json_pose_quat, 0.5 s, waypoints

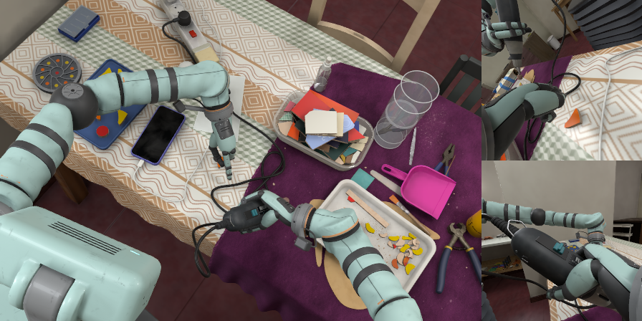R 446 -24 153, -67 49 -55, 47 86 19, 13, tips 9 14 106, 16 45 102, 4 35 92. L 579 126 31, 0 0 -100, 39 92 0, 0, tips 29 -68 80, 25 -97 100, 4 -33 60. Base. Camera 126 -202 1155, 38 23 -90, 63 -77 7
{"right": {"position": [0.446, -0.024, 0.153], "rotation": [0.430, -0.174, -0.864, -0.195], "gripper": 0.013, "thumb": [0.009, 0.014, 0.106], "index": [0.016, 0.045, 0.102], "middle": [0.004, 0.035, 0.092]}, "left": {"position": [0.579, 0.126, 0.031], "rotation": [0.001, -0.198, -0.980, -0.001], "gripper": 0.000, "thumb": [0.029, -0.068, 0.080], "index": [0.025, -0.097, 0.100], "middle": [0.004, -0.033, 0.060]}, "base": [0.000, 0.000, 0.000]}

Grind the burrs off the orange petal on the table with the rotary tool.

{"right": {"position": [0.446, -0.025, 0.154], "rotation": [0.428, -0.175, -0.865, -0.194], "gripper": 0.000, "thumb": [0.011, 0.030, 0.105], "index": [0.017, 0.030, 0.095], "middle": [0.005, 0.029, 0.087]}, "left": {"position": [0.580, 0.133, 0.032], "rotation": [0.025, -0.168, -0.985, -0.009], "thumb": [0.027, -0.066, 0.080], "index": [0.024, -0.092, 0.102], "middle": [0.004, -0.034, 0.054]}}
